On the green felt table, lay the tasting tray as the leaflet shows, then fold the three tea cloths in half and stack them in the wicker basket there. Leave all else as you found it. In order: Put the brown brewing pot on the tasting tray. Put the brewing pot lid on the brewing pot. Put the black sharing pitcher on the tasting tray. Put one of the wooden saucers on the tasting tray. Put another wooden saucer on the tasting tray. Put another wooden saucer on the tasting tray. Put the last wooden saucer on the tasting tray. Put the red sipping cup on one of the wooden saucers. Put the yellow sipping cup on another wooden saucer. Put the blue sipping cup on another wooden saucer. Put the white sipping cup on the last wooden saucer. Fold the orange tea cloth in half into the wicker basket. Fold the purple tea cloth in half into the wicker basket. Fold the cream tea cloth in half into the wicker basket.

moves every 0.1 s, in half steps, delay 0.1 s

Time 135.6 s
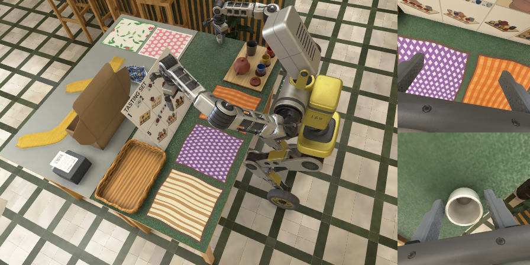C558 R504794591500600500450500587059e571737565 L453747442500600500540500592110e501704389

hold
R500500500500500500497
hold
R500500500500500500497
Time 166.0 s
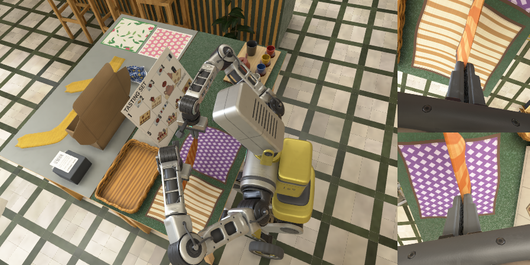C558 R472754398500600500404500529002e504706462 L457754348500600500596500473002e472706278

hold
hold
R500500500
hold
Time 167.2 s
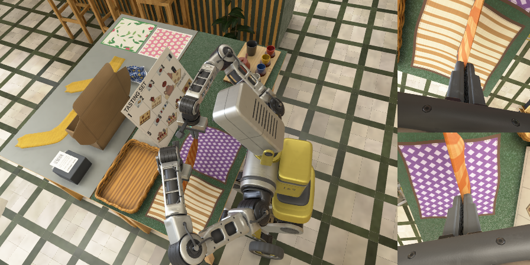C558 R472754398500600500404500529002e504706462 L457754348501600500596500472002e472706278

R468494488502504505500 L463494489502504505500
R461492484503504506500 L454492485503504508500
R461492484503504508500 L454492485503504508500
R463492485503504508500 L453490486503506508500
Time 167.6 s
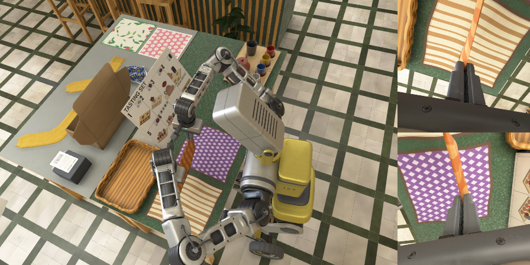C558 R465753394496600502405495531002e501705457 L449753346496600502595505470002e472709276

R461492484503506508500 L453492486501506507500
R461492484503506508500 L453492486501506507500
R463492485503504508500 L453492486503504508500e503502495
R463492485503504508500 L455492487503504508500
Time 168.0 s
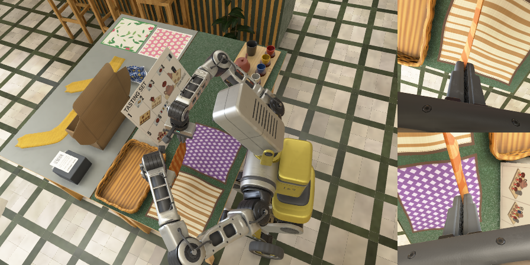C558 R457751391490599504407490535002e498704451 L439751343491600504593510466002e471710276

R461492484503504508500e493492471 L455492487502504510500
R456494488503504511500e493492471 L449496489503504511500
R452496493505504512500e491496475 L445498493505504512500
R450498496505504512500e491500475 L443498497506504514500
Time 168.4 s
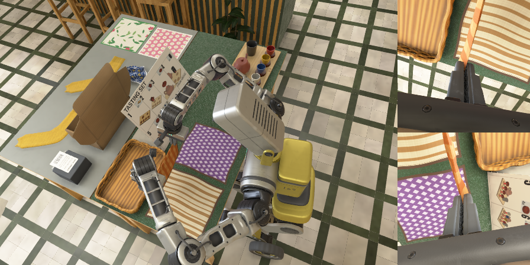C558 R447750388484598507409482537002e496703445 L428750341484598507591517463002e471711275

R450500496507504513500e491500475 L444500500506504514500
R450500496506504514500e491502475 L445500498504504514500
R448500495506504514500e491502475 L445498498504504514500
R450500496506504514500e490504472 L443498497506504514500
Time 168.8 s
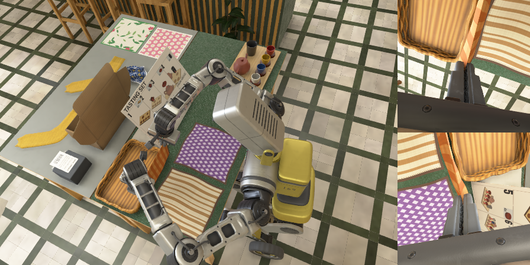C558 R437750388475596512412472538002e494704439 L416750341475596511588527461002e469713276

R450498496506504514500e491504475 L444498500506502514500
R449498507506502514500e491504482 L446500508506502514500
R448500518506500514500e494506490 L446500517506502514500
R448502522506500514500e495508493 L448500522506500514500
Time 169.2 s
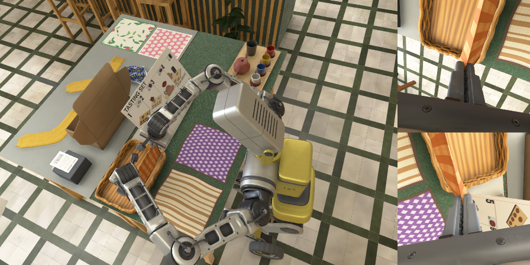C558 R426749389465592516416462538002e492705434 L404749342466593516584538461002e467714278

R448502522506502514500e493508492 L448500522508500515500
R448500522506500514500e493508492 L449500520508500515500
R448500522508500515500 L449502520508500515500
R448502522508500515500 L448502522506500514500
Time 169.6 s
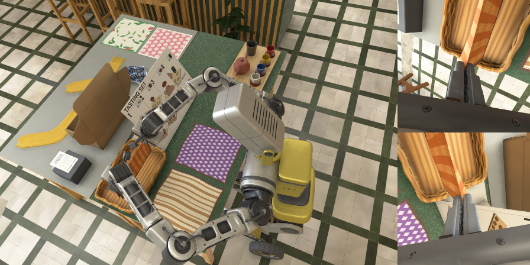C558 R413750394455587521421450536002e490707432 L392750347455587521579550464002e464716282

R449500520508500515500 L446500521506500514500
R450500521506502514500 L446500521506500514500
R449500520506502514500 L448500522508500515500e487506520
R448500522508500515500 L448500522507500517500e489504521
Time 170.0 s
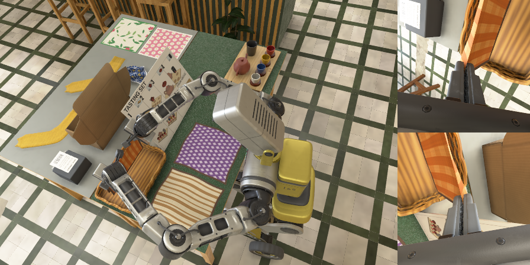C558 R402750398446580526427441534002e488710430 L380750352446580525573560467002e461718287

R450502521506500514500 L451502520506500514500
R462506516504500509500 L462508516504500509500
R474512511 L474512511
R481516510 L479514509
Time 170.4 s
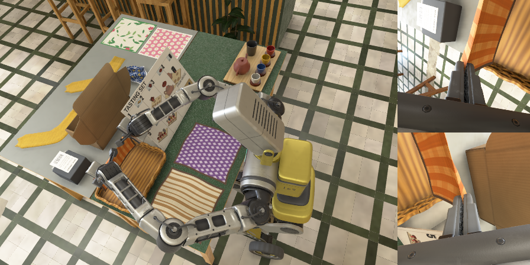C558 R395751401442577528430436532002e486713428 L373751355442577527570564468002e458720292

R481516510 L481514510
R481516510 L481516510
R482514509 L483516507
R488516505 L488516505
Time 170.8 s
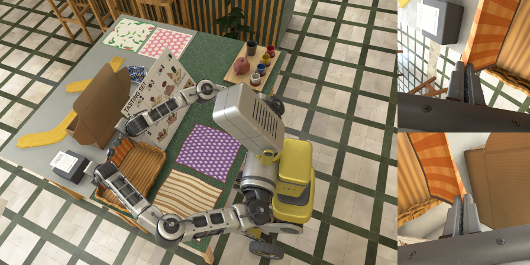C558 R391755404442577527430436532002e484717426 L369755357442577527570564468002e456722296

R494518503 L492516503
R497518501 L497518501
R497518501 L497520501
R497518501e500502500 L497518501
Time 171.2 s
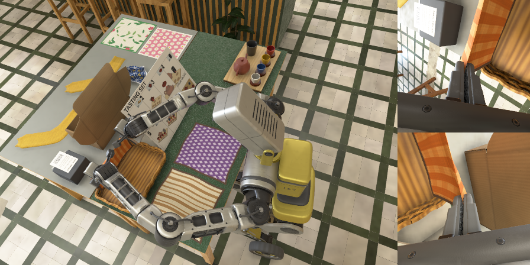C558 R390759404442577527430436532002e483719427 L368759357442577527570564468002e455724296

R497518501 L497518501
R497518501 L497518501
R497518501 L497518501
R499512502
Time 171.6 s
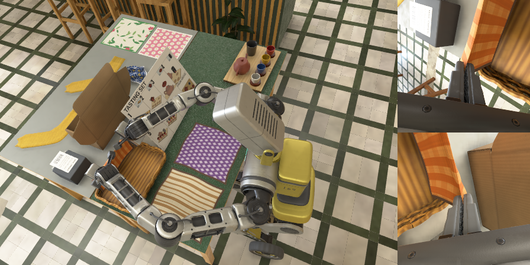C558 R389762404442577527430436532002e483720427 L368762358442577527570564468002e455725296

L500502500
hold
hold
hold
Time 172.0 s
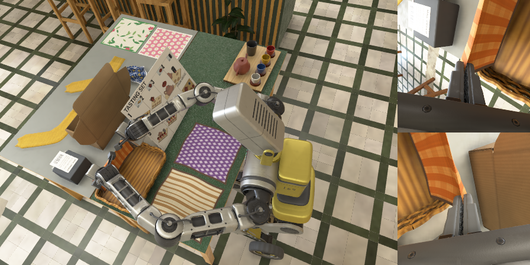C558 R389763404442577527430436532002e483720427 L368763358442577527570564468002e455726296

hold
R499498502499500502500
hold
hold
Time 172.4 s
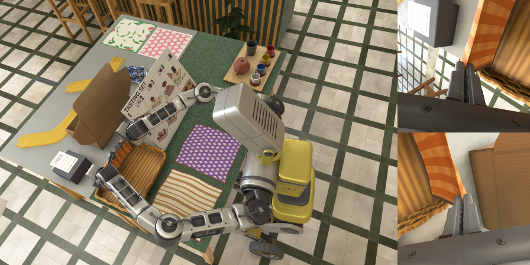C558 R389763404442577527431436532002e483720427 L368763358442577527570564468002e455726296

hold
hold
hold
hold
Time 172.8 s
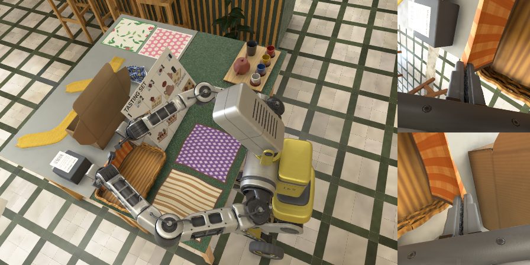C558 R389763404442577527431436532002e483720427 L368763358442577527570564468002e455726296

hold
hold
hold
hold
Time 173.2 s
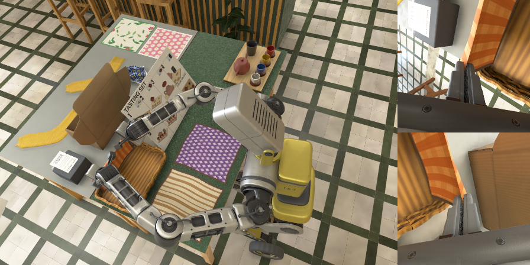C558 R389763404442577527431436532002e483720427 L368763358442577527570564468002e455726296

hold
R497506501 L498506499
R497512501 L497512501
R496514500 L496516500
R496512503 L496514500
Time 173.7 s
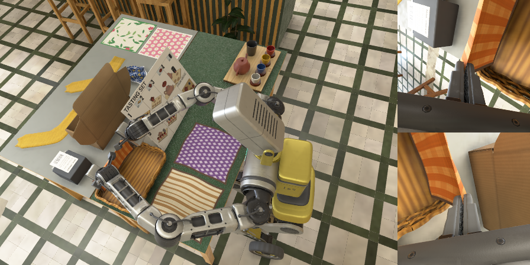C558 R389764404442577527431436532002e482721427 L367764358442577527570564468002e454727297

R496512503 L496514503500502500500
R496514503 L496514503e501498503
R503512499501500498500 L501512498e501496498
R508512497499500497500 L507510495498500499500
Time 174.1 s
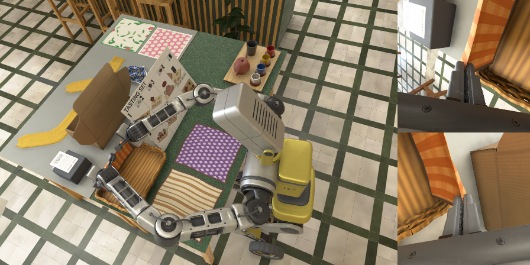C558 R388767405442577527431436532002e482723427 L366767358442577528569564467002e454727297

R509512496 L510512494
R509512496 L509512496
R509512496 L509512496498500499500
R509510496499500497500 L509512496
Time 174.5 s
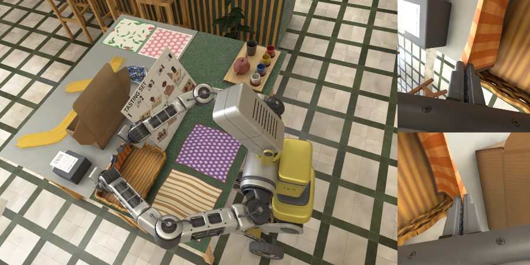C558 R390770404442577527430437533002e482723429 L368770357443577527570564467002e455727295

R512514495 L512514495499500497500
R515516492499500497500 L515516492499500497500
R518518491497500496500 L516518491497500496500
R517516493498500495500 L516518491497500496500
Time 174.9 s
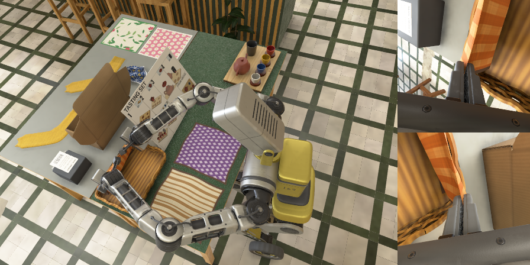C558 R393773402444579526429438533002e482723430 L371773356444579526571562466002e455728292

R517518493498500495500 L516518491498500495500
R518518491e502492501 L516518491498500495500
R518518491497502496500 L518518491
R517516493497502496500 L518518491497500496500
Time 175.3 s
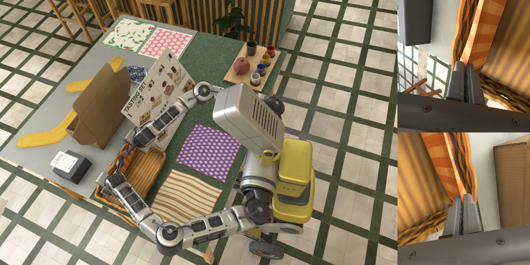C558 R397777401446581525427441534002e483722431 L375777354447581525573559465002e456729289

R517516493498500495500 L516516491497500496500
R517516493 L515516492497500496500
R515516492497500496500 L516518491497500496500
R515518492497500496500 L516518491498500495500
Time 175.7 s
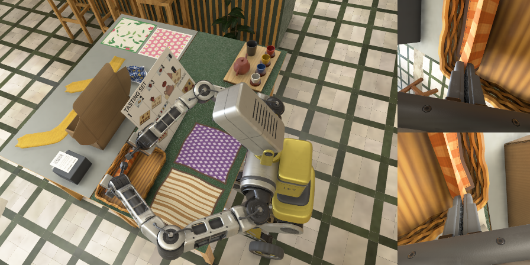C558 R400780399449583524425443535002e483722432 L378780352449582524574557464002e457729287

R517518493498500495500 L516518491
R517518493 L515516492497500496500
R518518491497500496500 L515516492497500496500
R518518491497500496500 L516516491497498496500
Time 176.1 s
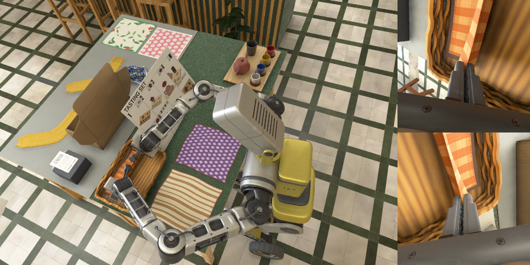C558 R404784397452585522423447536002e483723433 L382784350452584523576554464002e457730285

R518516491498500495500 L516518491497498496500
R517516493 L516518491497500496500
R517518493498500495500 L518518491498500495500e504498493
R515518492 L518518491498500495500e504498493
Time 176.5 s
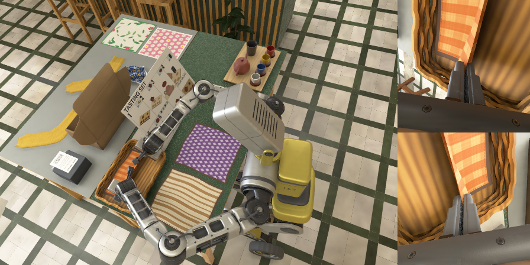C558 R407788395454586522422449536002e482724434 L386788349454586521578551463002e458730283

R517516493497502496500 L516516491e505498491
R518516491497502496500 L516518491497500496500e505500491
R517518493498500495500 L515516492497500496500e501506494
R517518493 L515516492498500495500e502508492
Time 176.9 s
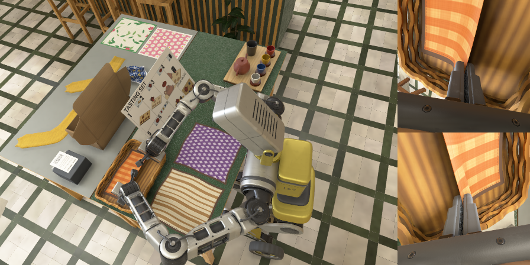C558 R411791394456588520421452537002e482725434 L389791347456587520579549463002e459731281

R514514494499500497500 L515514492e505500491
R512508495499500497500 L513508493499500497500e504500493
R512506495497500496500 L512506495496500498500
R512508495 L510508494
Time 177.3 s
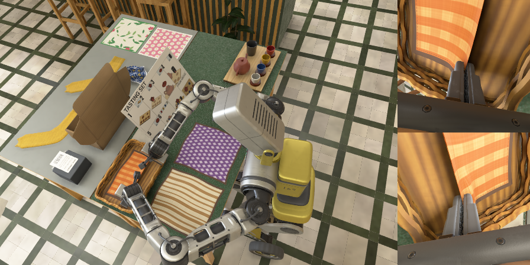C558 R414794392458589520420454537002e482725434 L392794346458589520580546462002e460731280

L507506495
R503502499501500498500
hold
hold
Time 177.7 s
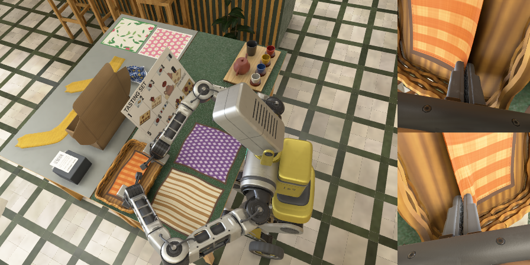C558 R415794392459589519419455537002e482725434 L394795345458589519580546462002e460731279

R502500501500500500513 L500498500501500498512
L499498502
L499498502
R500498500 L501496503
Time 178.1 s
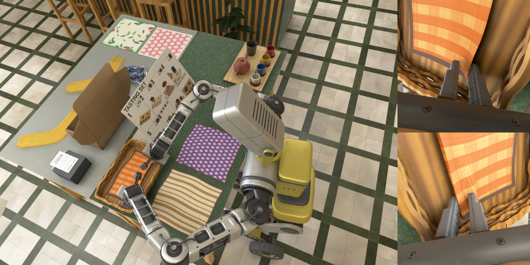C558 R415795392459589519419455537015e482725435 L393795345459589519581545462014e460731279

R503490499 L502490501
R505484498 L504484500
R506480497 L506480497
R506480497 L506480497
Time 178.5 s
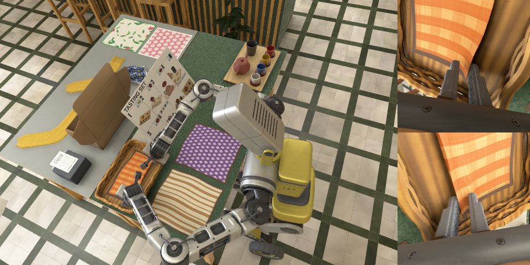C558 R416792392459589519419455537015e483724435 L394792345459589519581545462014e461730278

R506480497 L506480497
R506480497 L507478499500500500503
R509474496499500497500e506480497 L508474497499500497500
R510466494499500497503 L510468494
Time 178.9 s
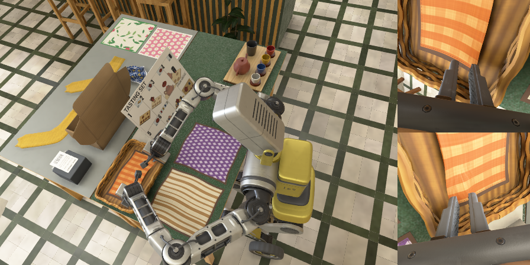C558 R418788391459589519419455537015e484721435 L395788344459589519581545462017e462729277

R510462494499500497500 L510462494499500497500
R512462495499502497503 L512462495499500497500
R511462497499502497500 L512462495497500496500e507480499
R509466496497500496500 L510466494497500496503e507480499
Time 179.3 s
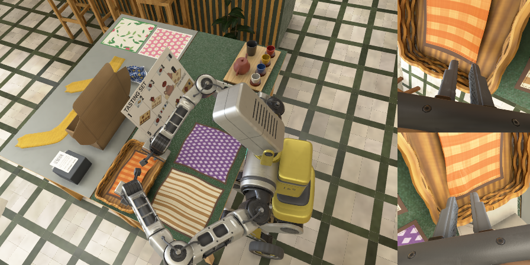C558 R420780390461590519418457538019e485717435 L398780343461590519582543462017e463726276

R505478498 L506478497
hold
hold
R500500500
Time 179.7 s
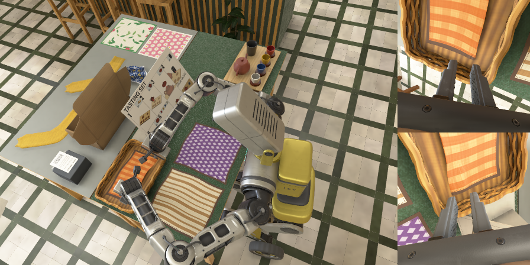C558 R421776389462591518418458539019e486715436 L399776342462591518582542461020e464724276

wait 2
R522498505499500497503 L521498507497500496503
R547494509497500492505 L545494513496500491504
R559490513494500490500 L560490516496500491500
R559490513494500490503 L559492513496500491503
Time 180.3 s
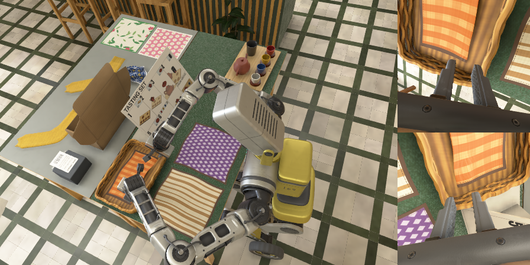C558 R429775391466593516416463539024e488714441 L407775345467593516584537461024e465723276

R558492515497502489500e521484534 L556492514495500488500
R557492512497502489500e521484529 L556490514495500488500
R556492514495500488500e522486532 L556492514494500490500e506480505
R558494515495500488506 L558494515494500490506
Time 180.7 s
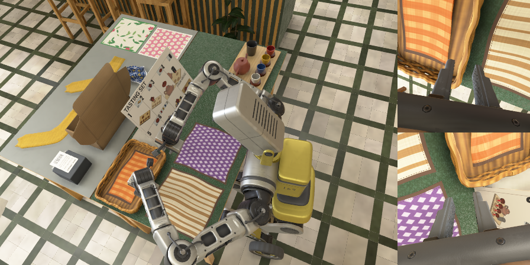C558 R441773394474596513414471541028e493710448 L419773347474596512587529459027e466720276

R561500525494500490500 L563500526495500488500
R567510535496500491503 L566510537497500489503
R570514544497500489500 L570514544496502491500
R571514542495500488503 L570514544494502490503
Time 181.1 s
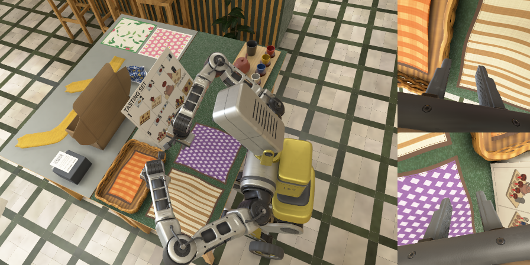C558 R455774401480598509412478542037e499711459 L433774355480598509588522458036e464717281

R569514541495500488500 L571514542495500488500e488482539
R568514543497500489504 L568514543497500489504e489482542
R570514544497500489500 L568514543497500489500e488484544
R571514542494500490503 L570514544497500489503
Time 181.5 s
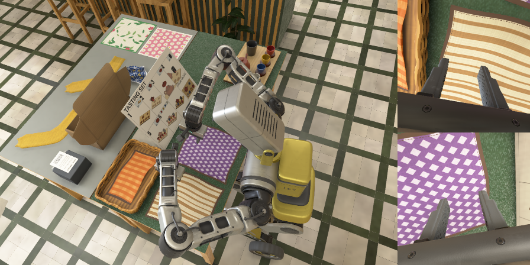C558 R470777410488599506410487542044e508713471 L448777364488599506590513457043e462713289

R571514542494500490500 L570514544496500491500
R568514543497500489503e554516547 L571514542494500490503
R568514543497500489500e559516542 L569514541495500488500
R565514539497500489500 L564514541497500489500
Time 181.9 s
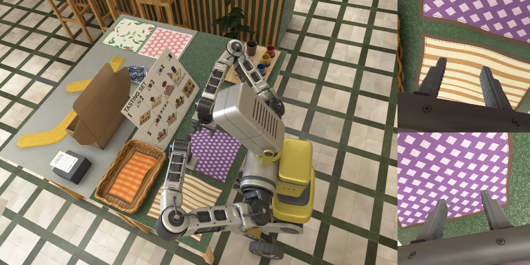C558 R485780419495600502410494543050e520717482 L463780373496600502590505457049e459711301

R549520531497500492500 L549520532
R529528522 L529526522499500497500
R516532517 L517532516e495504527
R514532516499500497500 L515532515499500497500
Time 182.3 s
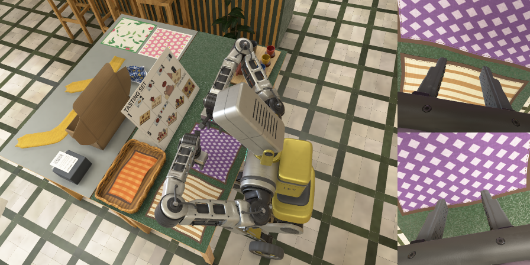C558 R493786424498600501410498543050e527722487 L470786378499600500590501457049e458712310

R517530516 L517530516
R517530516 L515530515
R509528509 L511528510
R503524504 L503526504
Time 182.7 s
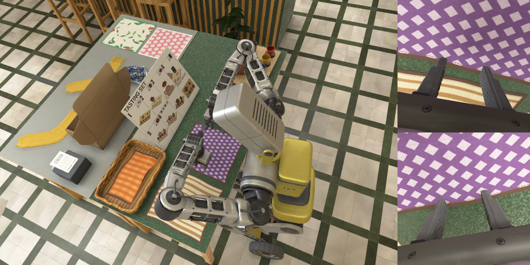C558 R496792427499600500410499543050e530727490 L473792381499600500590500457049e457714315

R500522500 L500524500
R500522500 L500522500
R500518500 L500516500
R500512500 L498512499
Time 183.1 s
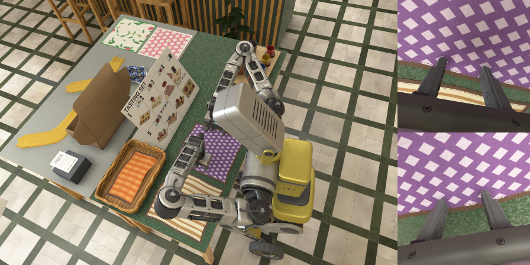C558 R496797427499600500410499543050e529728490 L473796381500600500590500457049e456717316

R500508500 L500508500
R500508500 L500508500
R500508500 L500508500
R500508500 L500508500
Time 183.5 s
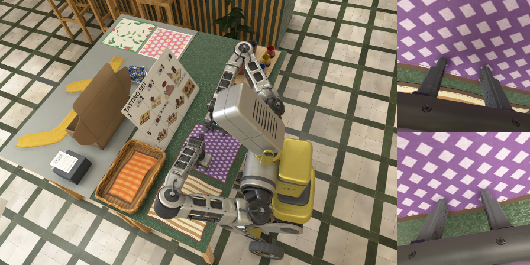C558 R496798427499600500410499543050e528729490 L473798381500600500590500457049e455717316

R500508500
L500506500
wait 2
R500508500500502500495 L500506500500500500495
hold
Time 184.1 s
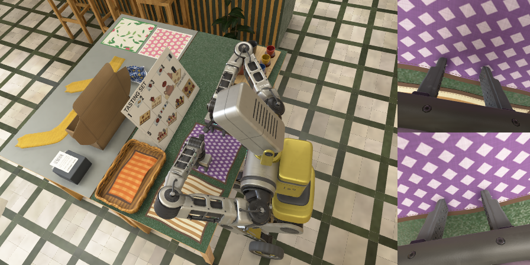C558 R496798427500600500410500543046e528729490 L473798381500600500590500457045e455718316

hold
hold
R497506501499500502494 L497506501500500500495
hold
hold
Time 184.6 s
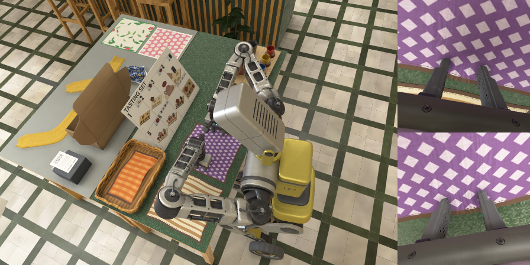C558 R496798427500600500410500543041e528729490 L473798381500600500590500457041e455718316

hold
R497506501502500501494 L498506499500500500494
hold
hold
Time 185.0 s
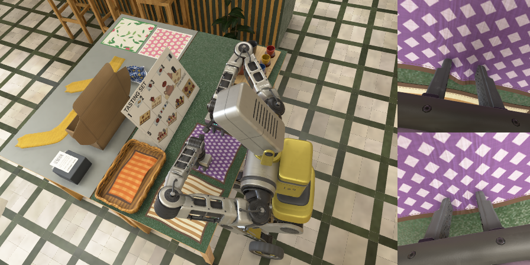C558 R496798427500600501410500543035e528729490 L473798381500600500590500457036e455718316

hold
R497506501499500502494 L500506500500500500494
hold
hold
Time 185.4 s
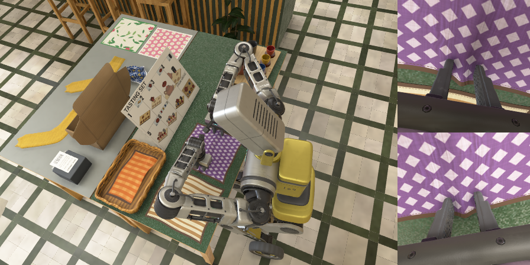C558 R496798427500600500410500543030e528729490 L473798381500600500590500457030e455718316

hold
R497506501500500500494 L498506499500500500494
hold
hold
hold
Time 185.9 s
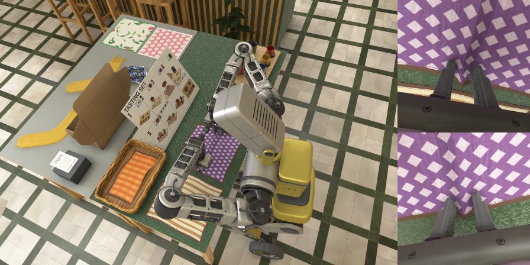C558 R496798427500600500410500543025e528729490 L473798381500600500590500457025e455718316

R497506501500500500495 L497506501500500500495
hold
hold
hold
R499506502499500502494 L498506499500500500494
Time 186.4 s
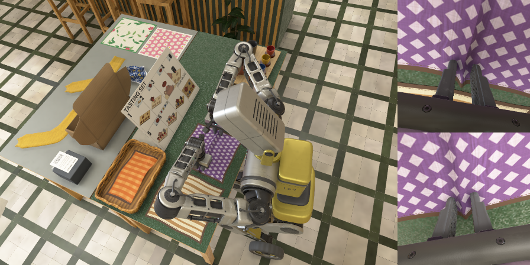C558 R496798427500600500410500543021e528729490 L473798381500600500590500457021e455718316

Le503496504
hold
hold
R499508502500500500494 L498506499500500500494
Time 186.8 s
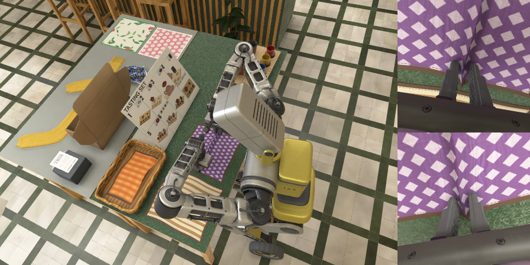C558 R496798427499600500410500543016e528729490 L473798381500600500590500457016e456717316

hold
hold
hold
R499506502500502500497 L500506500500500500497
hold
